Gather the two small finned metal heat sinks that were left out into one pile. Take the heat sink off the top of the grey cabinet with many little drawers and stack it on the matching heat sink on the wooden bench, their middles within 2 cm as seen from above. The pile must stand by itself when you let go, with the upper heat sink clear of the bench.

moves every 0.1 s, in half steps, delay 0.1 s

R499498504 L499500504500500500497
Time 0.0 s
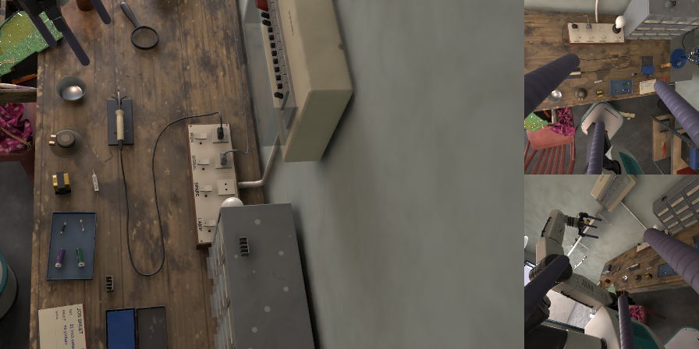C562 R347750337581508558558505418116e226803264 L451754441539590481525470408116e346733410

L510508502498496499500
L529520498496488499492
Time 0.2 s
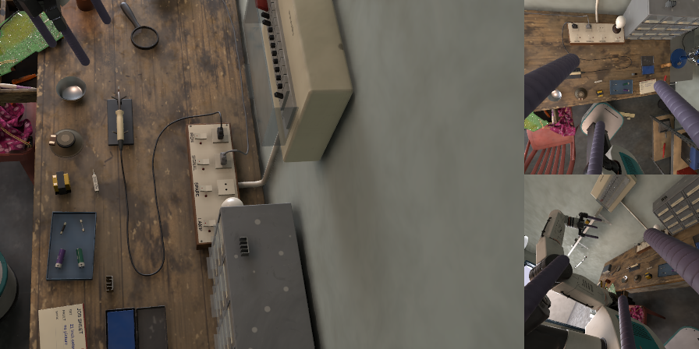C562 R347750337581508558558505418116e226803264 L451754441539590481525469408116e346733410

L553536494494480498500
L572548490493474495495
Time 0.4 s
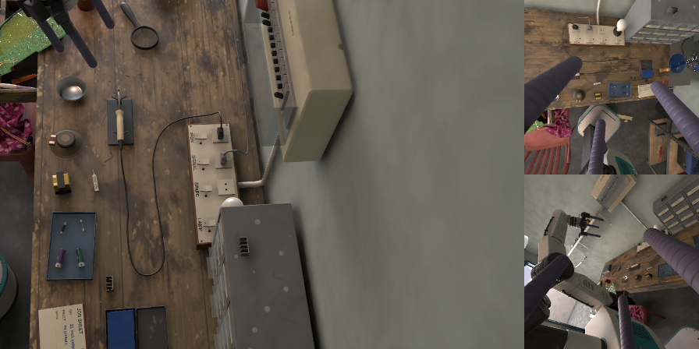C562 R346750337581508558558505418116e226803264 L455757441541589482530468410108e348733409

L581554487493470495500
L581554483493466495500
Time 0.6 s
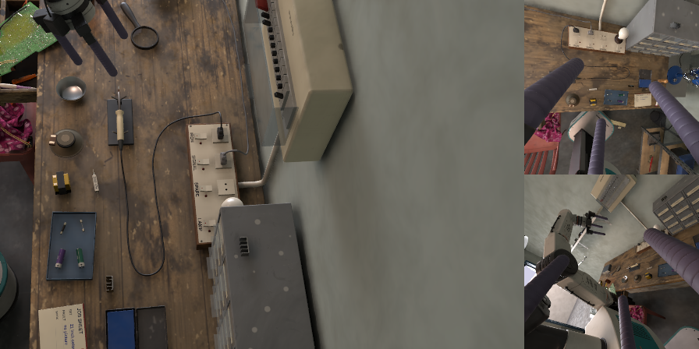C562 R347750337581508558558505418116e226803264 L464763439544588484539465415103e352734406

L560540488493474495500
L525516496e506500500
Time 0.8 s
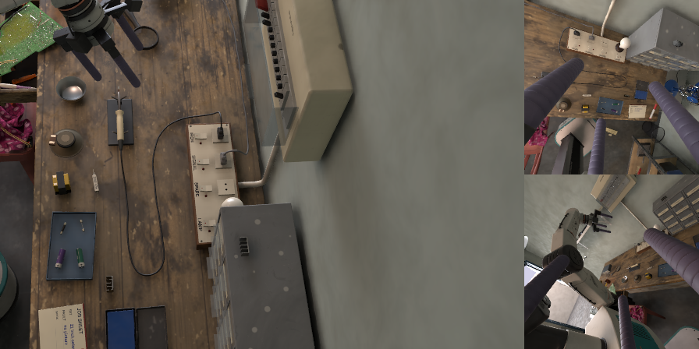C562 R347750337581508558558505418116e226803264 L473769437546588487549463421103e358736403

Le489490519
L496496505501500498495e486490520
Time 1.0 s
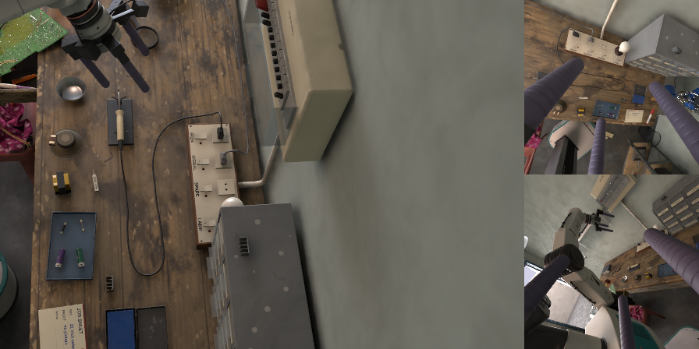C562 R347750336581508558558505418116e226803264 L475770436547587487550461423103e359736402

L519510483497490497500e501502498
L549528454493476495489e519514473
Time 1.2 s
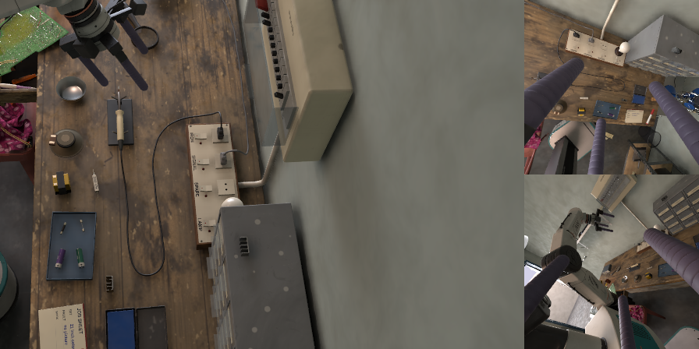C562 R346749337581508558558505418116e226803264 L475770436548587488551461423103e357735405

L562536431491470495500e517514472
L558530423489468494484e506508483
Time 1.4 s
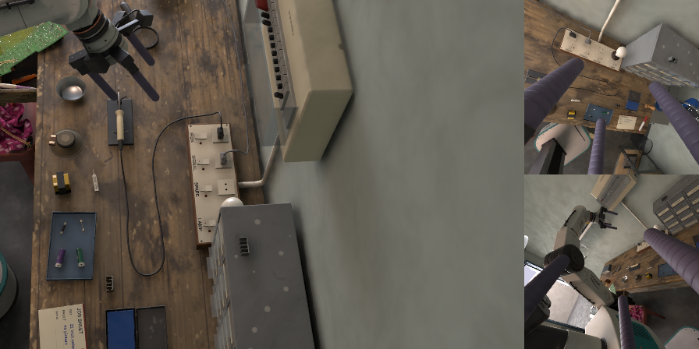C562 R347750337581508558558505418116e226803264 L481774430550586490558458431103e359737402

L552522423488468491500e504506489
L550520422486470491482e508506490
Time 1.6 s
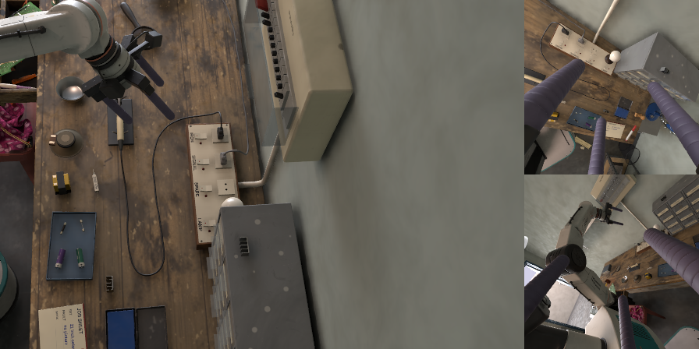C562 R347750336581508558558505418116e226803264 L488777421553584493565454440090e360738400

L551524421486470491500e515508488
L553526419488470491495e522512487
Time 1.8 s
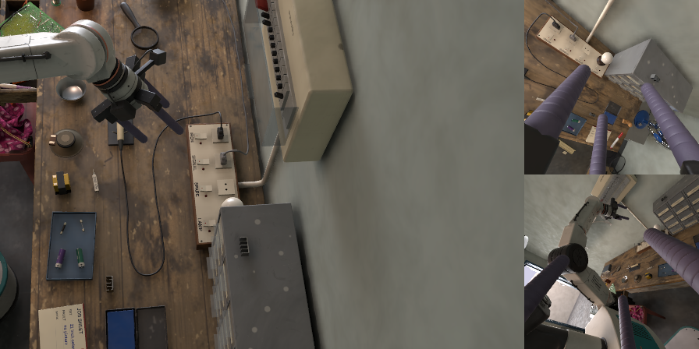C562 R346749337581508558558505418116e226803264 L493780412557582495570449450081e361738399

L554526417486470491500e530518477
L553524419486472491495e533522474
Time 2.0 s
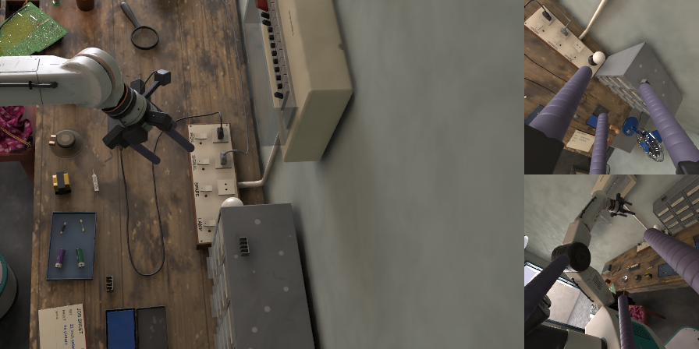C562 R347750337581508558558505418116e226803264 L499783402559581499574445461077e363739398

L553524419487472489500e536524477
L552524421485472488495e540530472
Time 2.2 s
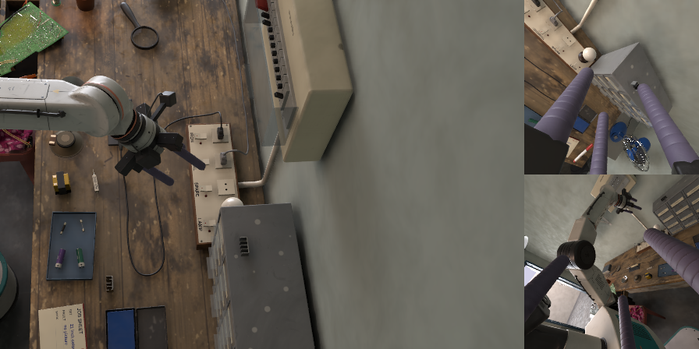C562 R347750336581508558558505418116e226803264 L505786393562579501576441472072e367742395

L552524421485472488500e543534469
L552526421485472488495e548540467
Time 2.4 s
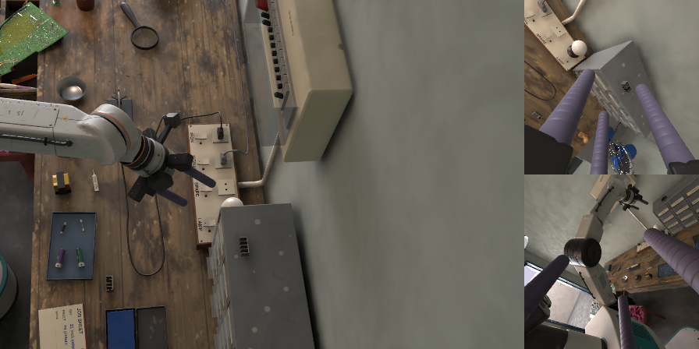C562 R347750337581508558558505418116e226803264 L511789384565576504576437484067e371745392

L555530426485474488500e552550462
L558534436487476489500e558560459
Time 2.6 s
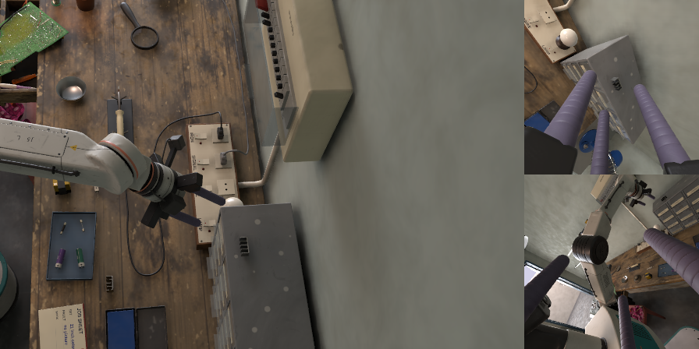C562 R347750337581508558558505418116e226803264 L517792375567574507574433496062e376749389

L560540452488482491500e561562467
L560546471492488493500e563560480
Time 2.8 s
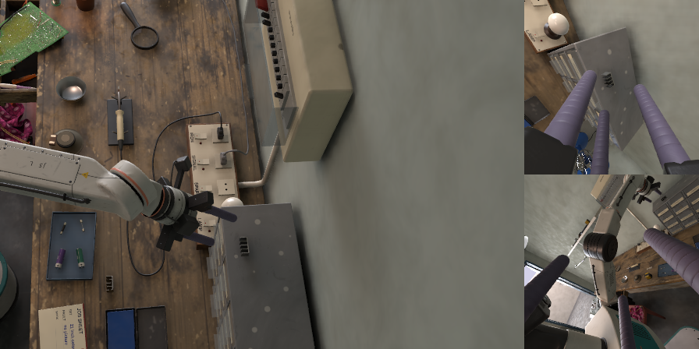C562 R347750336581508558558505418116e225803264 L524796367569572510572431505062e382755384

L548542490495492496500e551548493
L533532502
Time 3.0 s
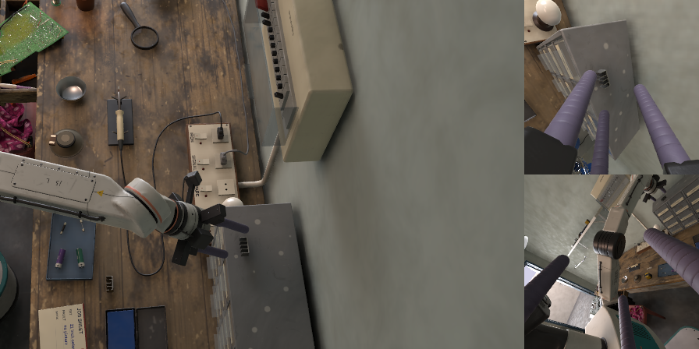C562 R347750336581508558558505418116e225803264 L530802365569571511570430510062e389762382

L519514507
hold
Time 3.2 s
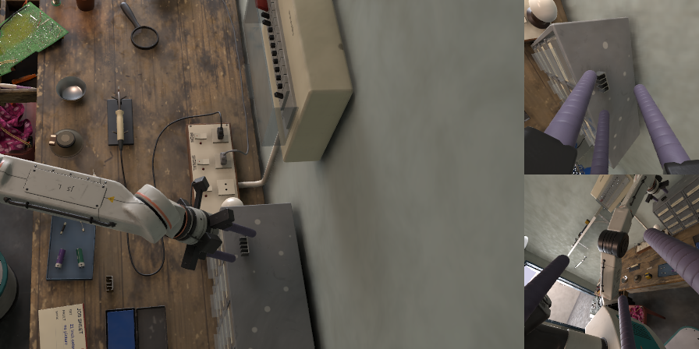C562 R347750337581508558558505418116e226803264 L534805365569571511570430511062e393765382

hold
hold
